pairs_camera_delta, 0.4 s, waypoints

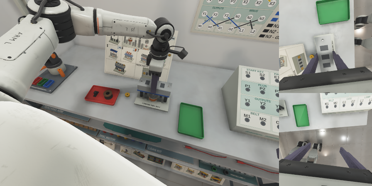R 370 155 234, 0 65 76, 87 37 -32, 128. L 74 -34 585, 0 65 76, -28 73 -63, 57. Base. Head 29 49. Camera 533, 0 -65 -76

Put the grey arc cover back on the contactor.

L: position x=+0 y=+0 z=+0 rotation rx=+0.1 ry=+0.0 rz=+0.0 grip=+13 | base forward=+0 left=+0 turn_left=+0.0 | head pan=-0.1 tilt=+0.0
